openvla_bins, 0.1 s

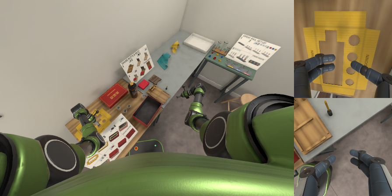R 346 -18 1025, -12 17 98, 93 -31 17, 35, tips 0 -27 146, 12 25 146, -12 25 147. L -486 221 945, -7 40 91, 76 61 -21, 33, tips 0 25 129, 12 -25 130, -12 -25 130. Base. Camera 1783, 0 -47 -88

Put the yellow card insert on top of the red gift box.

128 128 128 128 128 128 71 128 128 128 128 128 128 128 128 128 128 128 128 128 128 128 43 128 124 125 128 131 127 128 131 127 128 128 128
